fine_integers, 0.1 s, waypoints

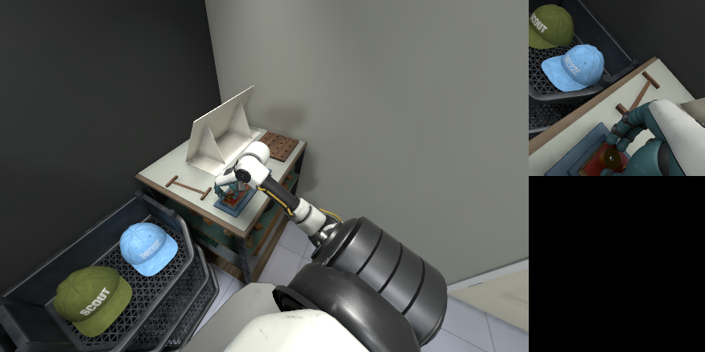R 440 -278 71, 0 0 -100, 84 55 0, 27, tips 14 26 124, 24 67 126, 6 67 125, -10 41 61, -22 40 54. Base. Head -46 45. Camera 63 -72 603, 48 -50 -72, -72 -70 1
43988,-27788,7055,-14921,-27631,-20,2657,1384,2568,12432,2396,6725,12574,639,6725,12525,-1004,4081,6064,-2236,4034,5434,0,0,0,-7996,7793

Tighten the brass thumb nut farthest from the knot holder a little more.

42590,-27800,14647,-16330,-26890,-19,2700,1367,2588,12399,2394,6750,12586,624,6783,12523,-998,3928,6459,-2120,3911,5909,0,-7,1,-7835,7809
